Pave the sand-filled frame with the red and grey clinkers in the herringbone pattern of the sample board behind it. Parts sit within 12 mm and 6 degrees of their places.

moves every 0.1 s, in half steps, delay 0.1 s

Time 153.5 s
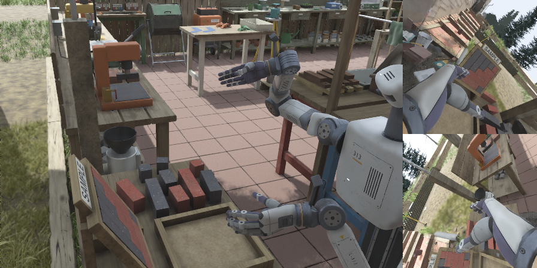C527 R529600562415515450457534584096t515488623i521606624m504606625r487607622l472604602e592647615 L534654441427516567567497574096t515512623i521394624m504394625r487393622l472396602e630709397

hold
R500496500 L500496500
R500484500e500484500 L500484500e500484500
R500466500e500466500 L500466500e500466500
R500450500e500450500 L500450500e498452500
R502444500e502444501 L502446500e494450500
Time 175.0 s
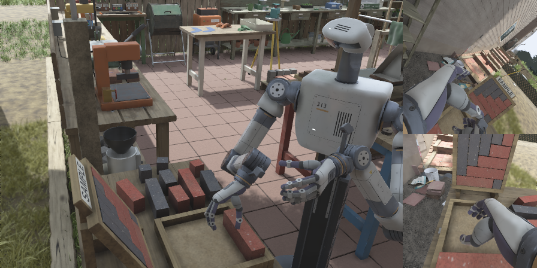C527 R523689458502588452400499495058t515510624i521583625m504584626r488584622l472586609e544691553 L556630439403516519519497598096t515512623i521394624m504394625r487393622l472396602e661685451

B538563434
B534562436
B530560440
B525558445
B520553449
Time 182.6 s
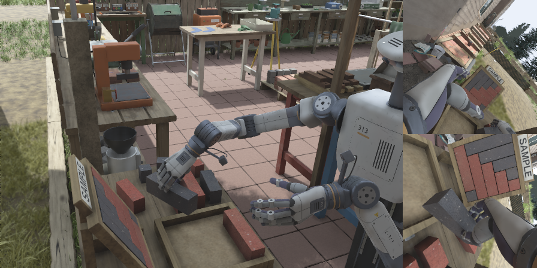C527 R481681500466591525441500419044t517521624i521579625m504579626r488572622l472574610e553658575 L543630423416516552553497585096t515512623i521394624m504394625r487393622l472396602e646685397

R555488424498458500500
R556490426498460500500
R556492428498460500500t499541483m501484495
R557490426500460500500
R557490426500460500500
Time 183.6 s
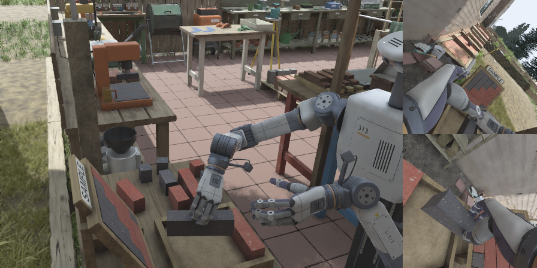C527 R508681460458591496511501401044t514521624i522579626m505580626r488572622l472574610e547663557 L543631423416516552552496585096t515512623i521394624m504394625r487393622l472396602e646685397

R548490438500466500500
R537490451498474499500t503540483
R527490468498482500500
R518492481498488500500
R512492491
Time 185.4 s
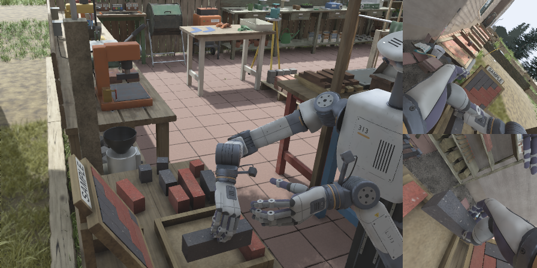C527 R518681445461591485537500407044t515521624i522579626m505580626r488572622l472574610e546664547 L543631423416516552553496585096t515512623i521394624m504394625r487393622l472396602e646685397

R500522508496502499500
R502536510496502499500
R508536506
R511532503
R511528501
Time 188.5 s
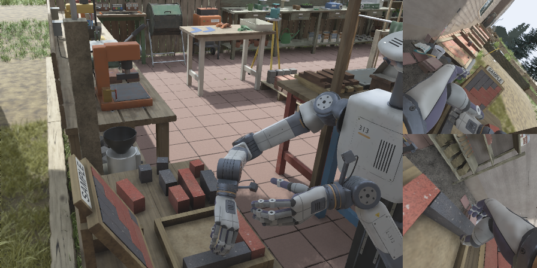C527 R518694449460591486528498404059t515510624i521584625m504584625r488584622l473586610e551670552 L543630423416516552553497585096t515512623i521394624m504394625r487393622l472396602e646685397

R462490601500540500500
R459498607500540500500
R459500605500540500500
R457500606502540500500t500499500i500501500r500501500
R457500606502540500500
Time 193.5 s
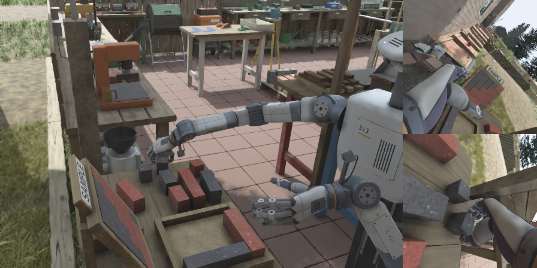C527 R463709588499591540400500498058t515511624i521584625m504585625r488584622l473586609e566652595 L543630423416516552553497585096t515512623i521394624m504394625r487393622l472396602e646685397

Rt500499500i500499500
Rt500505500i500494500m500495500r500494500l500494500
Rt500510500i500488500m500488500r500488500l500488500
Ri500488500m500488500r500488500l500488500
Rt500499500i500500499m500500501r500496500l500497500
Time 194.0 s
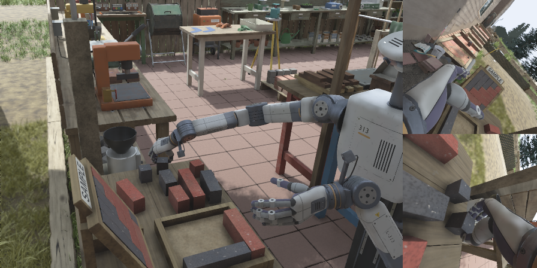C527 R463709588499591540400500498046t515516625i521577626m504577626r488573622l473575609e566652595 L543630423416516552553497585096t515512623i521394624m504394625r487393622l472396602e646685397

Rt501517497i500493498m500499499
Rt503534490i499484496m500495497
R500496500t504545484i499477495m500490497
R500482500t504542484m500489497r500499499
R498460500t504542484i499472493m500485497r500495499l500497500
R501430498500498500500m500484496r501492498
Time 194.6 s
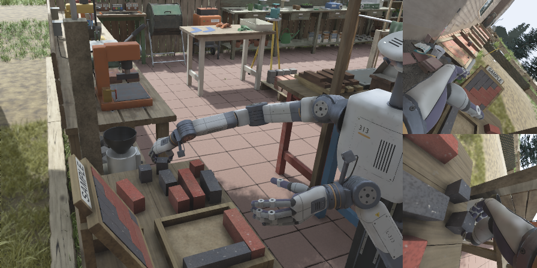C527 R464708588499591540400500498044t516520624i521579625m504579625r487575622l473576609e566652595 L543630423416516552553497585096t515512623i521394624m504394625r487393622l472396602e646685397

R508408492500496500500t503541484
R526402471500494500500
R541412448500492500500
R557432426500490500500
R567452415500488500500e510428524
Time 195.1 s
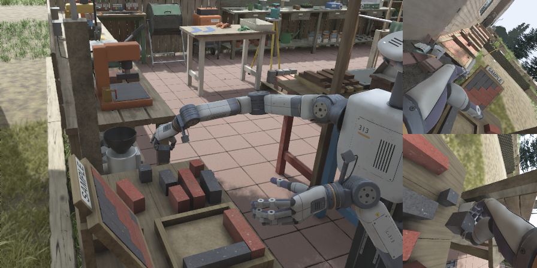C527 R469687581497591540400500493044t517519624i520578625m503578625r488573621l473573609e568636603 L543630423416516552553497585096t515512623i521394624m504394625r487393622l472396602e646685397

R573472407500488498500e510460516
R573480407500490498500t500542483m501487496r500494499e505502503
R573490407498490499500
R571492408498490500500
R573498407500490500500
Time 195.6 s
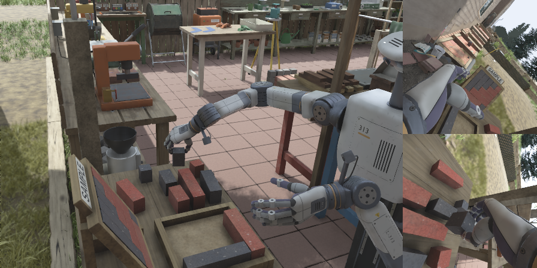C527 R485681560494591540401500484044t516519624i520578625m504578625r487573622l473573609e570633605 L543630423416516552553497585096t515512623i521394624m504394625r487393622l472396602e646685397

R575498407500490500500
R575498405500490498500
R575498405500490498500e478562462
R573498405500490500500
R573500405500490500500
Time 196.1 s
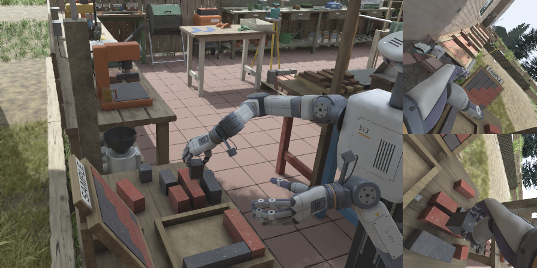C527 R503681537490591539403500476044t516519624i520578625m504578625r487573622l473573609e566644599 L543630423416516552552497585096t515512623i521394624m504394625r487393622l472396602e646685397

R573500407500488498500
R571498408500488498500
R569498412500490500500t500542483i501472493m501486496
R559498425500492500500
R544498446
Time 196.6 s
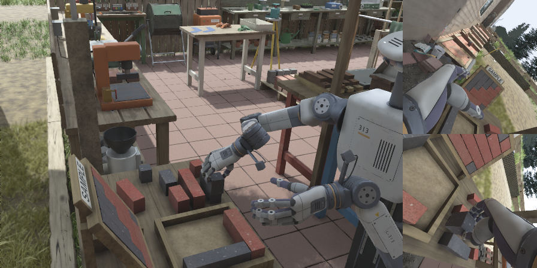C527 R523681511486591538406499466044t515519624i521577625m504578625r487573622l473573609e559664578 L543630423416516552552497585096t515512623i521394624m504394625r487393622l472396602e646685397

R528498464500496498500
R516500482t502542484i499474493e488500485
R508500492e489486497
R503498497e492488502
R501498498t502541485i499475494m500487497e496496501
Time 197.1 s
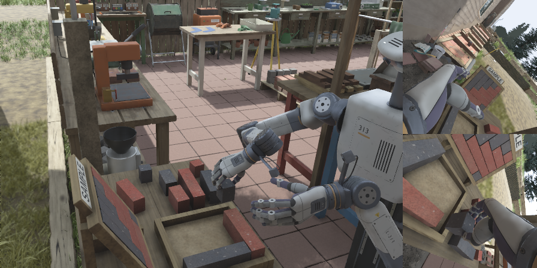C527 R528681504485592538407500464044t514519624i521577626m504578625r488574622l473573609e556665573 L543630423416516552553497585096t515512623i521394624m504394625r487393622l472396602e646685397

hold
hold
hold
R502516500500498502500t502540486i499476494m500487496
R502536500501498504500
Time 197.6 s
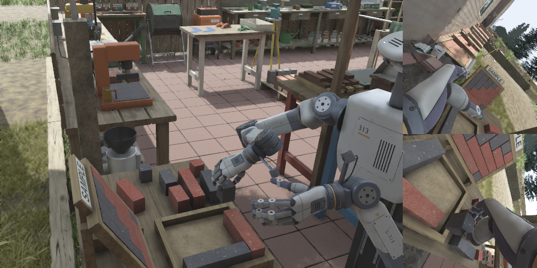C527 R528682504485592537407500463044t514519624i521577626m504578625r487574622l473573609e556665573 L543630423416516552553497585096t515512623i521394624m504394625r487393622l472396602e646685397

R503556497
R504560493499500502500
R506558492
R503548497
R504540499
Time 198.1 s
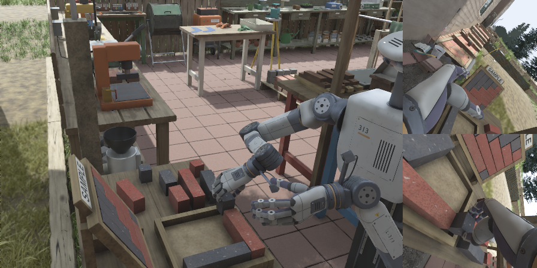C527 R529696503483591537407498463044t514519624i521577626m504578625r487574622l473573609e561669576 L543630423416516552553497585096t515512623i521394624m504394625r487393622l472396602e646685397

R506538500
R507530502t503540485
R505522503
R504514501
R502508500
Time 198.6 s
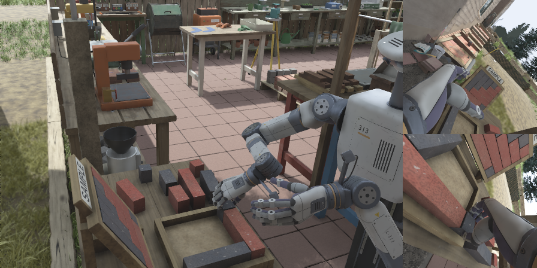C527 R530704504483591537407498463044t514519624i521577626m504578625r487574622l473573609e564671578 L543630423416516552553497585096t515512623i521394624m504394625r487393622l472396602e646685397

R500504500t504541485i500475493
hold
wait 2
R500498500
hold
hold
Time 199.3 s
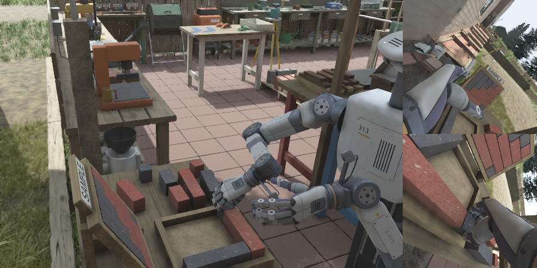C527 R530704504483591537407498463044t514519624i521577625m504578625r487574622l473573609e564671578 L543630423416516552553497585096t515512623i521394624m504394625r487393622l472396602e646685397

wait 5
Rt503530492i499482497m501491498r500495499
Rt501509499i500495500m500497500r500499500
Rt500499500i500501500m500501500r500501500l500501500
Rt500497500i500503500m500503500r500504500l500504500
Rt500494499i500505499m500505499r500507500l500507500
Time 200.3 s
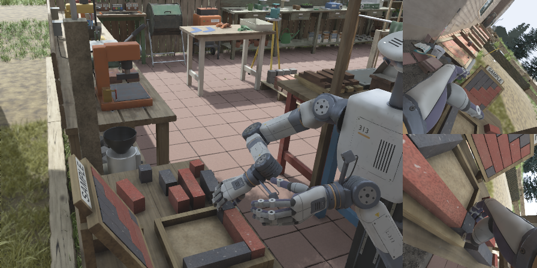C527 R530704504483591537407498463048t514516624i521579626m504579626r487574622l473574609e564671578 L543630423416516552553497585096t515512623i521394624m504394625r487393622l472396602e646685397

Rt500494500i500505500m500505500l500507500
Ri500504500m500504500r500505500l500506500
R500498500t501499500i500499500m500499500l500505500
R502494500t501499500i500499500m500499500r500503500l500504500
R502488500
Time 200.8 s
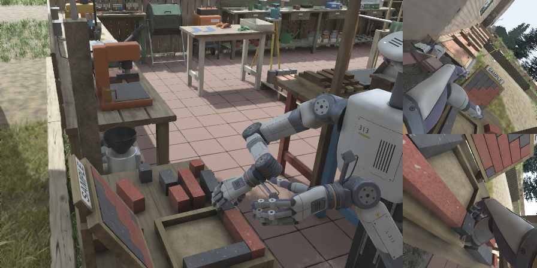C527 R530703504483591537407498463057t515511624i521583625m504583625r487582622l473585609e564671578 L543630423416516552553497585096t515512623i521394624m504394625r487393622l472396602e646685397

R500478502i500501500
R497464505
R489456513
R470456536
R452466562500502498500
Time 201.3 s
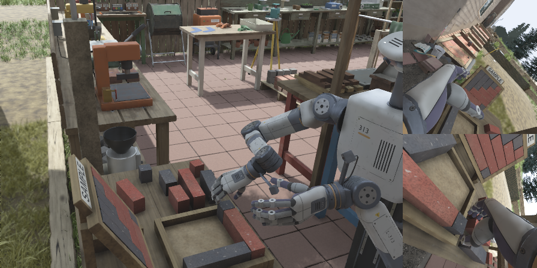C527 R528695507483591537407498463059t515510624i521583625m504583625r487583622l473585609e562666580 L543630423416516552553497585096t515512623i521394624m504394625r487393622l472396602e646685397

R438478580
R433492585500502498500r500501500l499501500
R429498588
R430500590500502500500e517388566
R430500590500502500500
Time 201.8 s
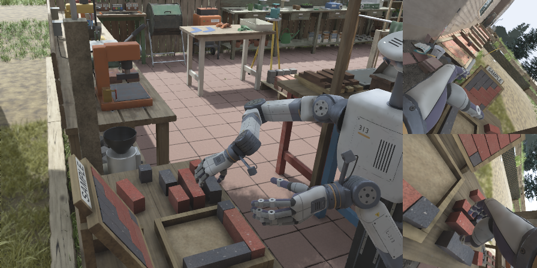C527 R511692528485592537407499464059t515510624i521583625m504583625r487584622l472586609e566644599 L543630423416516552553497585096t515512623i521394624m504394625r487393622l472396602e646685397

R431500588
R439510575
R448518563500502500500
R467524541
R483524521
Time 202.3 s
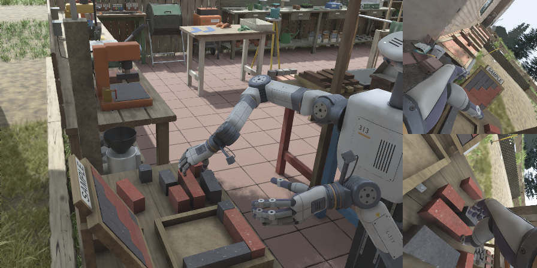C527 R498695545486592538406500466059t515510624i521583625m504583625r487584622l472586609e568627604 L543630423416516552553497585096t515512623i521394624m504394625r487393622l472396602e646685397

R496518507
R499512502
hold
hold
hold
